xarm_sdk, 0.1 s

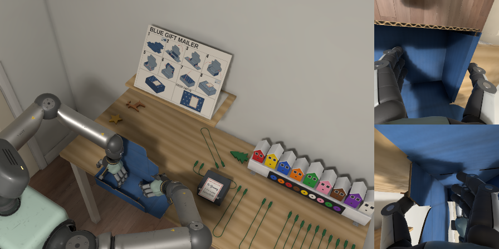R 568 -116 819, 22 73 -65, -97 25 -5, 54, tips 0 -36 145, 23 45 148, 0 36 146, -23 36 146. L 508 68 816, 0 24 -97, -2 97 24, 121, tips 0 70 145, 23 -68 147, 0 -69 147, -23 -67 147. Base. Camera -123 -682 2243, 57 32 -75, 52 -85 3
right.set_servo_cartesian([568.5, -116.4, 819.0, -175.9, 49.2, -101.2])
right.set_gripper_position(366)
right.move_thumb(0.0, -36.2, 144.7)
right.move_index(23.0, 44.6, 148.4)
right.move_middle(0.0, 35.7, 146.1)
right.move_ring(-23.0, 35.7, 146.3)
left.set_servo_cartesian([507.7, 68.4, 816.3, 166.1, 0.1, -178.7])
left.set_gripper_position(818)
left.move_thumb(0.0, 70.3, 145.0)
left.move_index(23.0, -67.7, 147.2)
left.move_middle(0.0, -68.7, 146.7)
left.move_ring(-23.0, -66.7, 147.4)
base.move(0.0, 0.0, 0.0)

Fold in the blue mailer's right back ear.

right.set_servo_cartesian([574.0, -137.5, 820.2, -182.8, 41.5, -101.1])
right.set_gripper_position(373)
right.move_thumb(0.0, -37.2, 145.1)
right.move_index(23.0, 39.5, 147.4)
right.move_middle(0.0, 36.0, 146.2)
right.move_ring(-23.0, 35.8, 146.2)
left.set_servo_cartesian([506.7, 68.8, 804.8, 165.9, -0.2, -178.7])
left.set_gripper_position(816)
left.move_thumb(0.0, 70.2, 145.1)
left.move_index(23.0, -68.7, 146.2)
left.move_middle(0.0, -67.8, 146.7)
left.move_ring(-23.0, -68.3, 147.1)
base.move(0.0, -0.2, 0.0)
